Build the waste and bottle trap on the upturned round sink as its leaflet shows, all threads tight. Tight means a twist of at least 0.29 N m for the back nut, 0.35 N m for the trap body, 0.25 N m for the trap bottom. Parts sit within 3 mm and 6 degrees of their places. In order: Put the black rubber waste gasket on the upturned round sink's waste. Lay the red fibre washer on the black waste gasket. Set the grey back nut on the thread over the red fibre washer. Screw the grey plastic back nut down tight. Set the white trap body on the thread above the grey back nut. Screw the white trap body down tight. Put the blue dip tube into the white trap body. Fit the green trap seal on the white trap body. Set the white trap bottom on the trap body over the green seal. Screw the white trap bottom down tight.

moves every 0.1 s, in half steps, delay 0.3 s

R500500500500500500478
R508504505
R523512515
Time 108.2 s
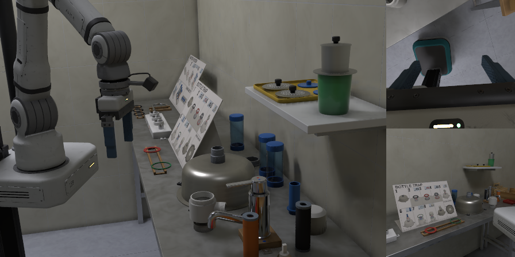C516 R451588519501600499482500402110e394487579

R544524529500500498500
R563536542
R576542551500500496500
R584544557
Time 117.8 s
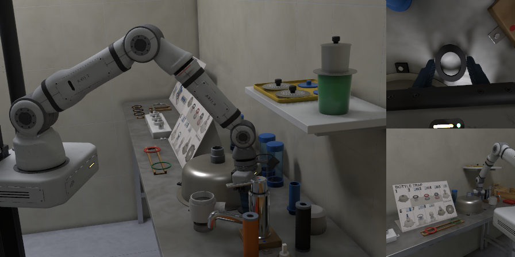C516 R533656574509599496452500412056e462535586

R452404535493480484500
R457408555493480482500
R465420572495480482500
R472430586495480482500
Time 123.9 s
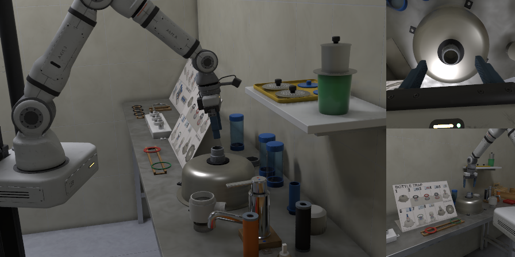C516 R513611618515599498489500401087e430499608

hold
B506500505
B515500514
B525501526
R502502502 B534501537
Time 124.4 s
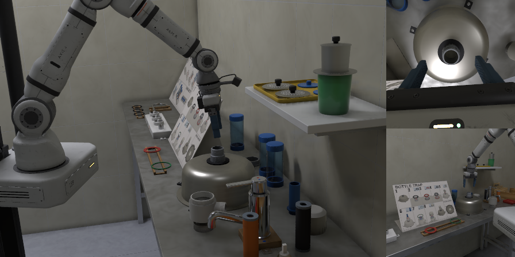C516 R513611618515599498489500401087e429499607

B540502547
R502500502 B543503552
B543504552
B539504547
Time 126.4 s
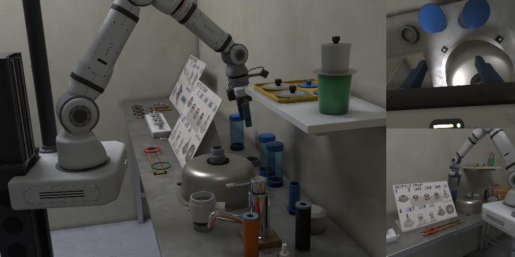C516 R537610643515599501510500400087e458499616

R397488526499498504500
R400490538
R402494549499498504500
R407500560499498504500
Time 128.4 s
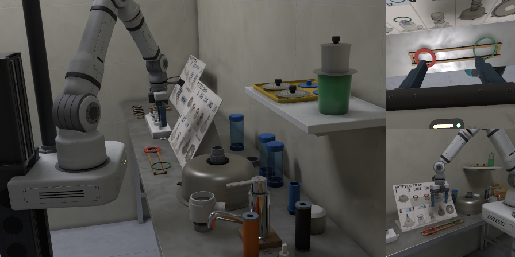C516 R461627709503600500518500402087e432501648

R463568547502500502500
R471554532502500502500
R481536520
R491518507
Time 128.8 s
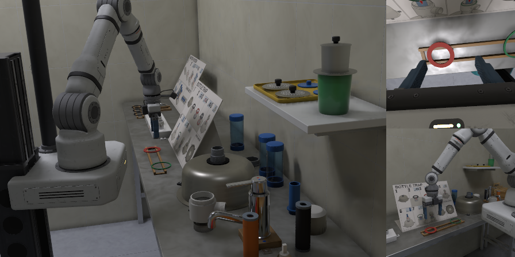C516 R452642723501600499518499402087e432512664

R498506502
hold
hold
R498510502
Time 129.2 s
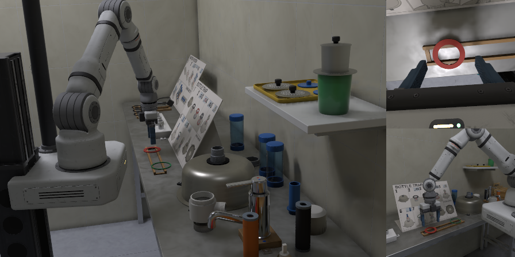C516 R449649726500600500518500402087e431519670

R497524504500498500500
R497536506
R497540506
R498536502
R498528500
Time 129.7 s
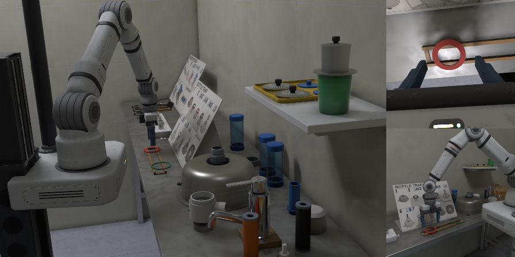C516 R449651727500600500519500402087e431520671

R500514500
R500504500
hold
hold
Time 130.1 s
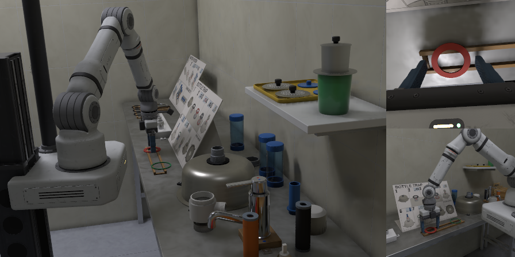C516 R448659727500600500519500402087e432525675

R500500498500500502473
hold
R500500500500500500500
hold
hold
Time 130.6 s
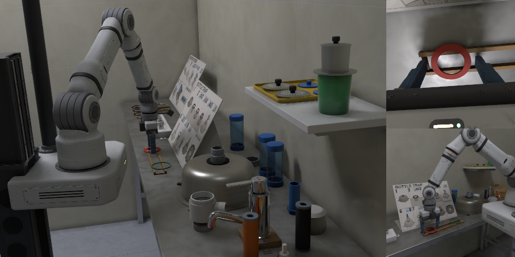C516 R448659727500600500519500402086e432525675

hold
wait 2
R500482500
R500462498
R506436487500504500500
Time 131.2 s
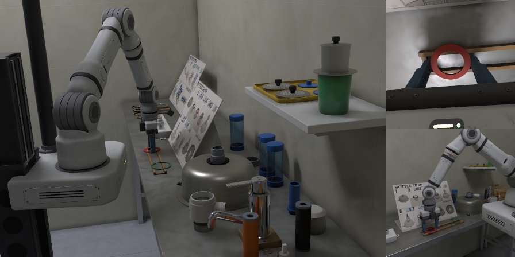C516 R448659727500600500519500402071e432526675

R514418474500510500500
R522408459500512500500
R528410445500514500500
R533416434500516500500
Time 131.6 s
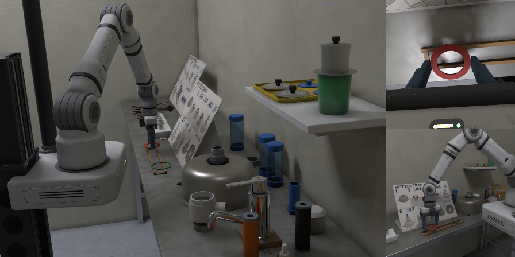C516 R449652726500600500518500402071e431521672

R537422426498516500500
R539430423498516500500
R544436419498518500500
R546444414498520500500
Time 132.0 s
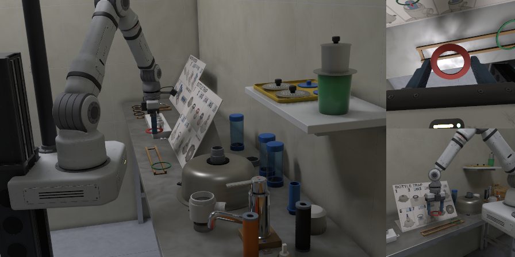C516 R455632714500600501507501400071e431503653

R549452412498520500500
R551460410500520500500
R555466409500520500500
R556474405498520500500
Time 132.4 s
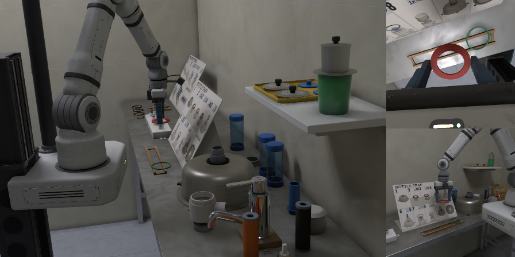C516 R463620698500600500495500400071e431496640

R556482403498520500500
R558490403498520500500
R560494403498520500500
R560500405498518500500
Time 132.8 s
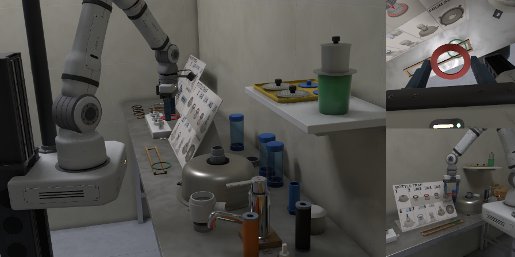C516 R474613679499600501481501402071e431490626

R560506405498518500500
R560512405498518498500
R562516406498518498500
R562518406498516500500
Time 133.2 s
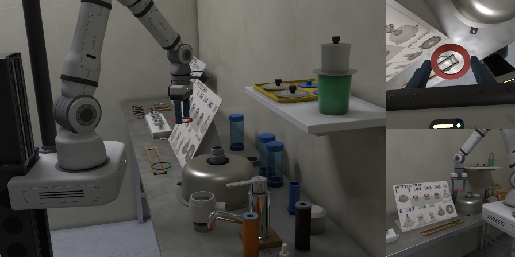C516 R485611659499600501467500406071e433489617

R561520408498514500500
R559522413500512500500
R551522422500512498500
R541518441498508498500
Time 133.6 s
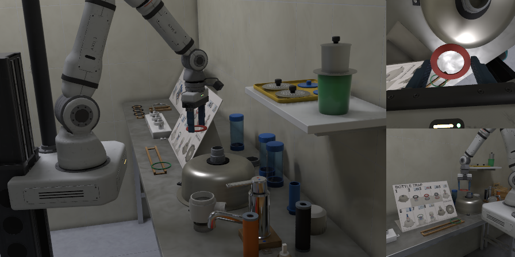C516 R497614639499600500455500410071e439489611

R528514461498504500500
R513506482498502500500
R503502492
R500500498
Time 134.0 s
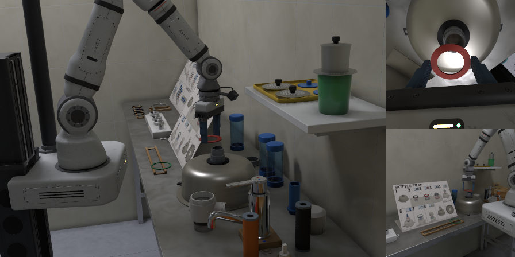C516 R508618622500600500448500414071e448492607

hold
hold
hold
R507504495
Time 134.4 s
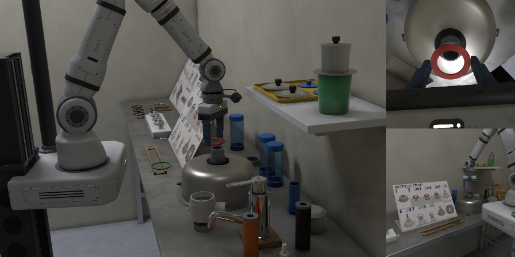C516 R509619620500600500448500415071e448492606

R514510488
R514520488
R509526495
R504534501500500498500
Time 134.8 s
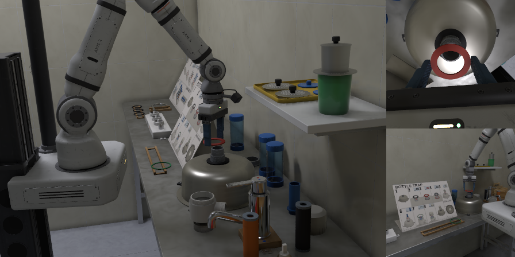C516 R510620619500600500448500415071e450493606

R500538500
R500538500
R500532500
R498526500
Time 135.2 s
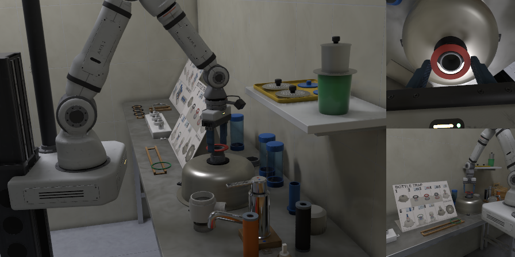C516 R512625618500600500447500415071e454495607

R498520500
hold
R500504500
hold
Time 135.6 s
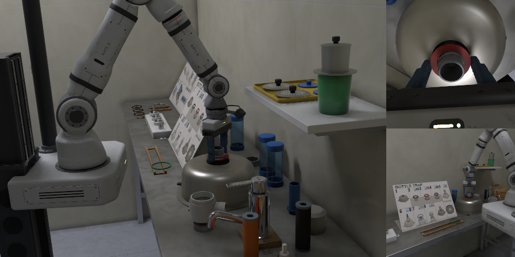C516 R512632618500600500447500415071e459498608

hold
R500498500500500500512
R500496500
hold
R500494500
R500482500
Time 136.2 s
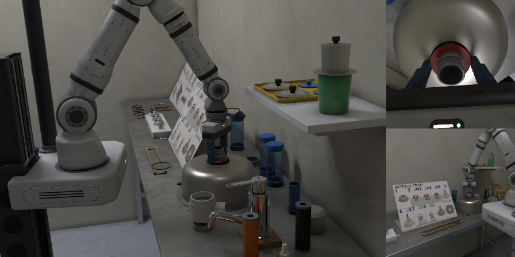C516 R512633618500600500447500415071e460498608

R500464500
R500442500500498500500
R504426503500494500500
R518424517500476500500
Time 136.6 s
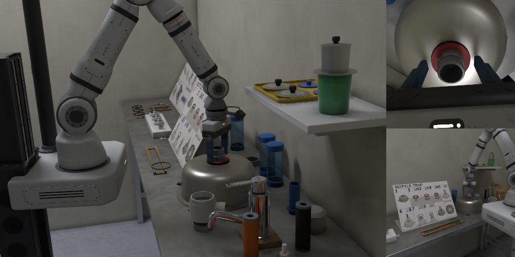C516 R512631618500600500447500415083e459498607

R533430535500456500500
R549446553500440502500
R560458565500430502500
R563470571502424500500
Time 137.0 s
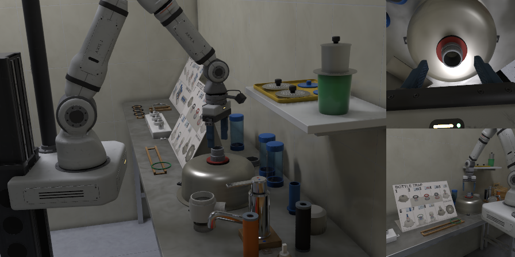C516 R514616620501600500458500409083e449492607

R560476575502418500500
R558482579502416500500
R555488584500416500500
R551496586500420500500
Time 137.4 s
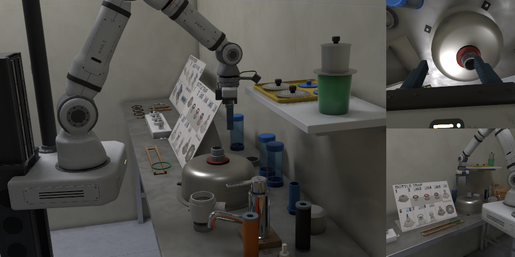C516 R525608632500600500501500400083e453495611

R546502587502424500500
R538512590502432498500
R530526591502442498500
R518544585500462500500
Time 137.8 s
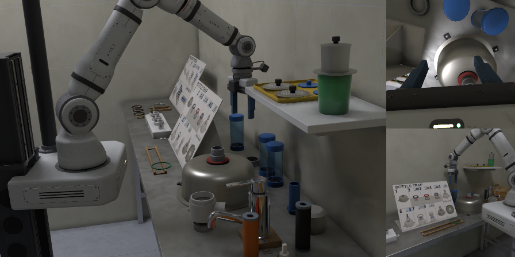C516 R536605649500600500557500418083e461502619

R510560574500482500500
R504574561
R499584548
R501592535
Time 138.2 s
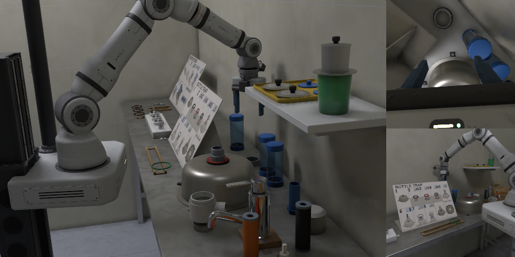C516 R543610668500600500585500448083e469511629

R507594525
R509592519
R512584516
R511566510
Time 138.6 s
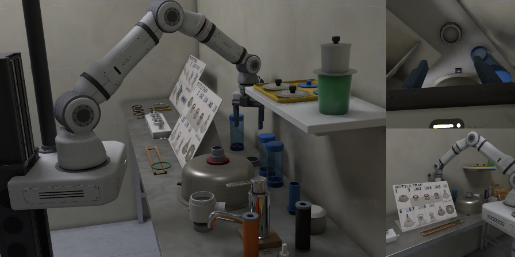C516 R544627678500600500587500450083e476521638

R509544505
R504522503
hold
hold
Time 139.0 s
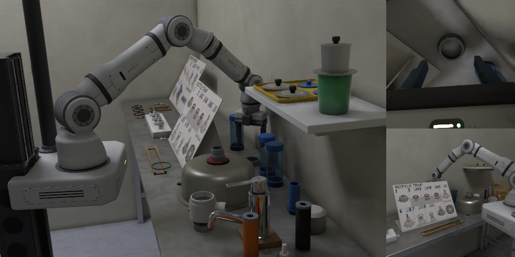C516 R546645682499600500586500450083e482533642

hold
hold
R500514500500498500493
R500528500
R500544498
